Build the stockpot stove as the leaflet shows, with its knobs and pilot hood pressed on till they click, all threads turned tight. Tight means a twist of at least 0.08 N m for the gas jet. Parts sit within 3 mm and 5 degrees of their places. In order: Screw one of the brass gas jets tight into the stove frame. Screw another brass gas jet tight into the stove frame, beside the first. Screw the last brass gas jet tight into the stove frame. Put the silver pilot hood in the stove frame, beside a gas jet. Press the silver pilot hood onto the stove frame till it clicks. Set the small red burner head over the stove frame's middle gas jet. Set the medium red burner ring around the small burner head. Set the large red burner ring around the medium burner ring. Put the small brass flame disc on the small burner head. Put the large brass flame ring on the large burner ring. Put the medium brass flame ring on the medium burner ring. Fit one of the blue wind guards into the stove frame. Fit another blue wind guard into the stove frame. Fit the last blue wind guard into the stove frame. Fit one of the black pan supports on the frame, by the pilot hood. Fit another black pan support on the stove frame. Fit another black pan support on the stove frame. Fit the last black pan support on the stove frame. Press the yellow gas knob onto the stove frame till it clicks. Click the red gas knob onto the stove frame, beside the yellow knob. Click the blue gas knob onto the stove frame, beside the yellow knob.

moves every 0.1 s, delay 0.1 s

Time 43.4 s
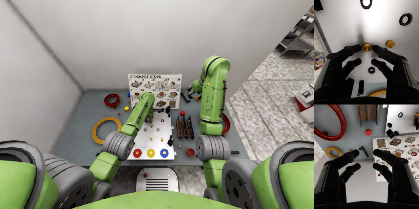C555 R557625356502596528400500507030t518477646i518523647m482523647r482477647e551607274 L485691349500600500498500400024t518520647i518480647m482480646r482519646e461613277 E500555

hold
hold
L499500499
Lt500497500i500503500m500502500r500498501
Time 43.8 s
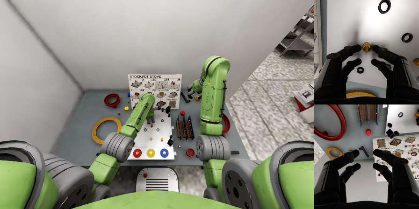C555 R557625356502596528400500507030t518477646i518523647m482523647r482477647e551607274 L485691348500600500529500404024t518520647i518480647m482480646r482519646e461612276 E500555

L499499499500501500500t500494500i500505500m500505500r500496501
L499499499500502500500i500505500
Lt500494500i500505500m500505500r500494500
L499500499500501500500t500494500i500505500m500505500r500494500
L499499499500501500500t500499500i500501500m500505500r500494500
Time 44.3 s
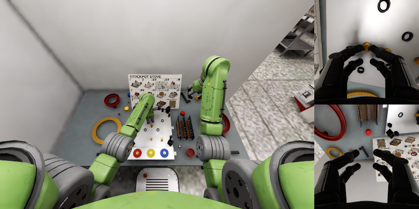C555 R557625356502596528400500507030t518477646i518523647m482523647r482477647e551607274 L485691348500600500527500404014t518515647i518484647m482485647r482516647e461612276 E500555

L499499499500502500500t500491496i500512495m500510496r500489495
L500500499500503500500t500477487i500533481m500529483r500471482
L500500500500507500500t500467478i500545467m500539470r500461469
L500499503501520500500t500469481i500543470m500533475r500467475
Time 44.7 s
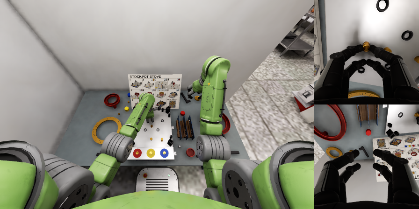C555 R557625356502596528400500507030t518477646i518523647m482523647r482477647e551607274 L485691348500600499525499403010t518512646i518486647m482494644r482505644e461612276 E500555

L500499506501535500500t500468480i500546467m500536473r500464473
L501498508500549500500t500466477i500548463m500538469r500462469
L503498509500557500500t500465476i500548462r500461468
L505499508500560499500r500462469
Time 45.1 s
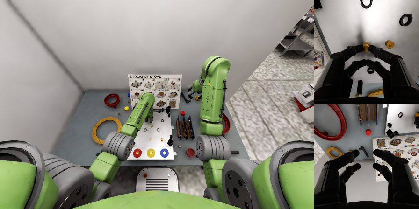C555 R557625356502596528400500507030t518477646i518523647m482523647r482477647e551607274 L485691350500600500490500401008t518511646i518487646m482495643r482504643e462613278 E500555

L506498507500560499500i500548463
L508498505501560499500
L509498503501561500500
L510498501501561500500
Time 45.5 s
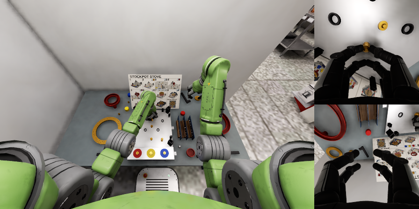C556 R557625356502596528400500507030t518477646i518523647m482523647r482477647e551607274 L486691353500600499419499442008t518511646i518487646m482495643r482504642e463615281 E500555

L510499499500561500500
L510499497500561500500
L509499496500557500500
L506499496500536499500
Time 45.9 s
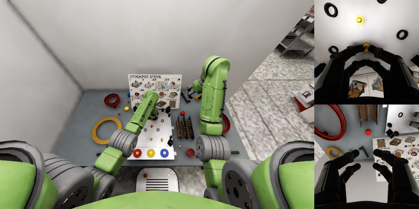C556 R557625355502596528400500507030t518477646i518523647m482523647r482477647e551607274 L490691353499600500406499535008t518511646i518487646m482495643r482504642e464617281 E500555

L502498497500514499500
hold
L500499498500500500500
Lt499473484i500539475m500531479r500470479
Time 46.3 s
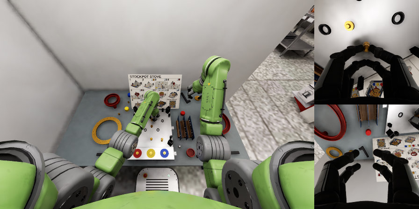C556 R557625355502596528400500507030t518477646i518523647m482523647r482477647e551607274 L492691353500600500422500563008t519511646i518487646m482495643r482504643e465618281 E500555

Lt500490496i500515494m500512494r500488494
Lt500501500i500500501m500500501r500500501
Lt500501500i500499500m500499500r500501500
Lt500501499i500498499m500499499r500501499
Lt500501499i500498499m500499499r500501499
L500499499t500504499i500494499m500494500r500507500
Lt500505500i500495500m500491502r500509502
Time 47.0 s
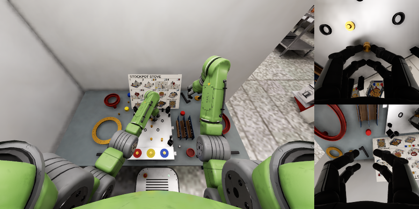C555 R557625356502596528400500507030t518477646i518523647m482523647r482477647e551607274 L492691353500600500422500563015t519515646i518484646m482492643r482507643e464618281 E500555

Li500497501m500491503r500510503
Lm500493503r500507503
L499498499m500496501r500505501
L499488499
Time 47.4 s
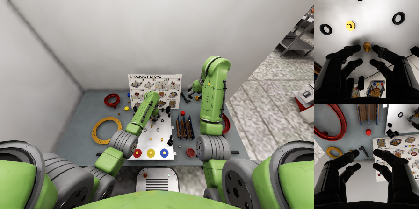C555 R557625356502596528400500507030t518477646i518523647m482523647r482477647e551607274 L492691353500600500422500563024t519520646i518480647m482483646r482517646e464618281 E500555

L497477500500499500500r500502500
L483469503500493500500
L466467507500485500500
L451467511500479500500
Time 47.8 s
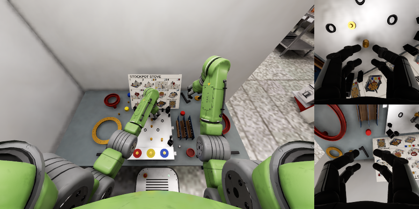C555 R557625356502596528400500507030t518477646i518523647m482523647r482477647e551607274 L489683353500600500420500560024t519520646i518480647m482481646r482519646e463616280 E500555

L443471513499475500500m500499501
L438479514499472500500
L435487515500471501500t499500500
L434494515500471501500
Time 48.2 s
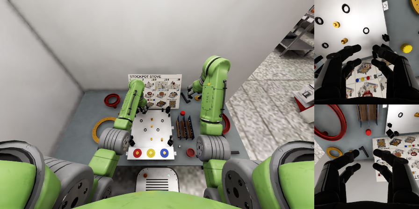C555 R557625356502596528400500507030t518477646i518523647m482523647r482477647e551607274 L468671359501600500404501530024t519520646i518480647m482480647r482520646e456610282 E500555

L434499515500471501500
L435507515500471501500
L437516514500471501500
L441526513500473501500
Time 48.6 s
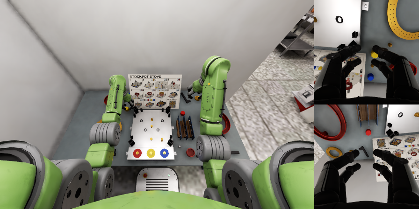C555 R557625356502596528400500507030t518477646i518523647m482523647r482477647e551607274 L440671365500600500401500488024t518520646i518480647m482480647r482520646e446608289 E500555

L447532512501477501500
L459530509501482501500
L472523505501487501500
L486513502501493501500
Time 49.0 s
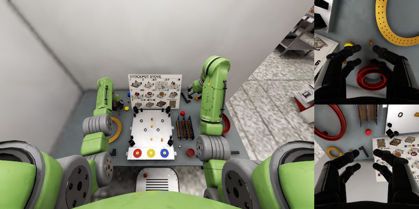C556 R557625355502596528400500507030t518477646i518523647m482523647r482477647e552607274 L420682370501600499409500458024t518520646i518480647m482480647r482520646e437608297 E500555

hold
hold
hold
hold
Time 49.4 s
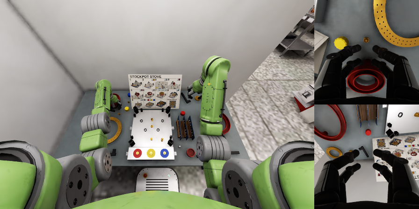C556 R557625355502596528400500507030t518477646i518523647m482523647r482477647e552607273 L415686371500600499413500450024t518520646i518480647m482480647r482520646e435608298 E500555

hold
hold
L501499500
hold
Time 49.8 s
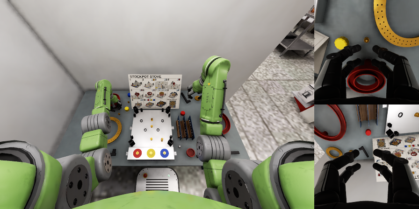C556 R557625355502596528400500507030t518477646i518523647m482523647r482477647e552607274 L415686371500600500413500450024t518520646i518480647m482480647r482520646e435608298 E500555

L501499499
hold
hold
L501510498t500503501i500497500m500497500r500503501e499497503
L501521497
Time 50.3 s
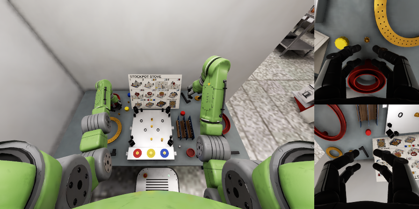C556 R557625355502596528400500507030t518477646i518523647m482523647r482477647e551607274 L415687371500600500413500450024t518520646i518480647m482480647r482520646e435608298 E500555

L501528497r500503500
L501528498t500501500
L501522499
L501516498
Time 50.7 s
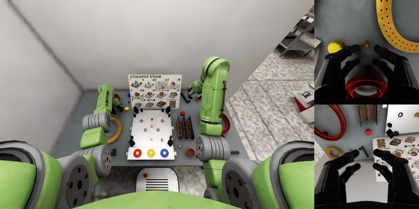C555 R557626355502596528400500507030t518477646i518523647m482523647r482477647e551608274 L415696371500600499413500450029t518523647i518477647m482477647r482522647e435610300 E500555

L500508498
hold
hold
hold
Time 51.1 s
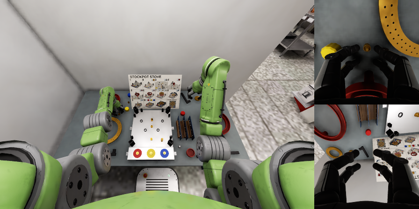C556 R557626355502596528400500507030t518477646i518523647m482523647r482477647e551608273 L415702371500600500413500450030t518523647i518477647m482477647r482523646e434611301 E500555

Lt500496500i500503500m500503500r500498500
Lt500491500i500509500m500509500r500492500
Lt500489500i500512500m500512500r500488500
Lt500497499i500505499m500505499r500495499
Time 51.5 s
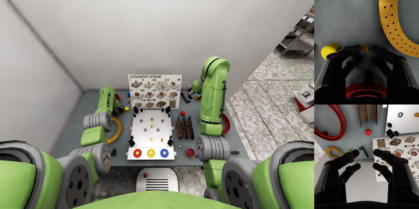C556 R557626355502596528400500507030t518477646i518523647m482523647r482477647e551608274 L415702371500600500413500450019t518517647i518482647m482481647r482519647e434611301 E500555

Lt500493497i500510496m500510496r500490496
Lt500490496i500514494m500513494r500488495
L501497499
L502488498500498500500m500506498r500494498e502502496
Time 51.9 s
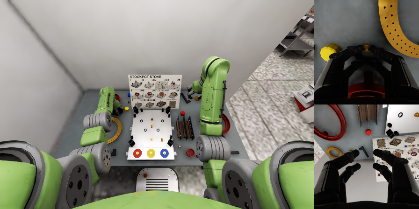C556 R557626355502596528400500507030t518477646i518523647m482523647r482477647e551608273 L415702371500600500413500450011t518513646i518486646m482492644r482509644e434611301 E500555

L506476496500494500500e505505489
L520465490501479500500
L535460481500464500500
L545461475500453500500
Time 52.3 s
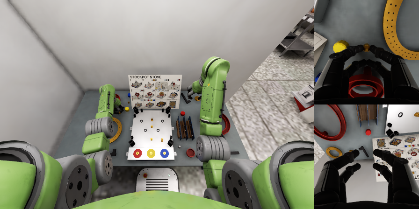C556 R557626355502596527400500507030t518477646i518523647m482523647r482477647e552608273 L421692368500600501425500434011t518513646i518486646m482494643r482507643e437614295 E500555

L549464473499449499500
L550474472499447499500
L550484473499446499500
L550494473499446499500
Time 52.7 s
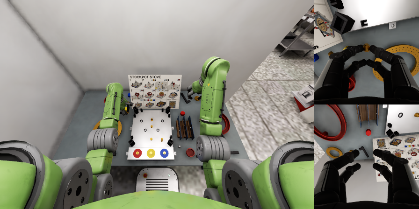C555 R557626356502596528400500507030t518477646i518523647m482523647r482477647e551608274 L437680359499600501478501403011t518513646i518486646m482494643r482507643e446611282 E500555

L550498473499446499500e515500477
L550500472499446499500e513508477
Re500500501 L550501472499446499500e511512479
L550503472499446499500
